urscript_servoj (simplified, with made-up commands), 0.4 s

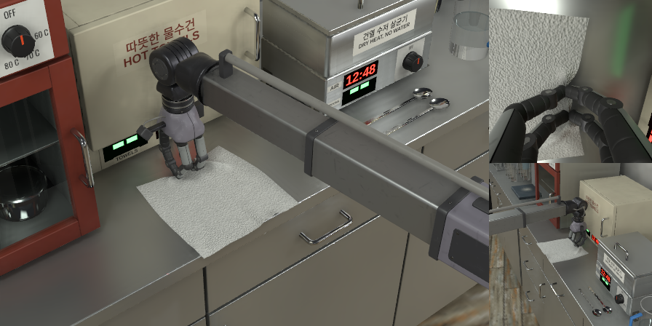R joints -54 219 218 0 -90 7, 589 738 864, 0 0 -100, 68 73 -1, 0, tips 18 -10 145, 18 -1 145, -18 4 146, -18 -9 145. Torso joints 780. Camera -611 442 1908, 76 11 -64, 14 -99 -1
servoj([-0.9397, 0.219, 0.218, 0.0010, -1.5779, 0.1166])
rq_move(255)
set_thumb([0.018, -0.010, 0.145])
set_index([0.018, -0.001, 0.145])
set_middle([-0.018, 0.004, 0.146])
set_ring([-0.018, -0.009, 0.145])
set_torso([0.780])

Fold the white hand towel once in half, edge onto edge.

servoj([-0.9503, 0.184, 0.184, -0.0314, -1.3407, 0.1315])
set_thumb([0.018, 0.016, 0.130])
set_index([0.018, -0.037, 0.116])
set_middle([-0.018, -0.035, 0.116])
set_ring([-0.018, 0.029, 0.119])
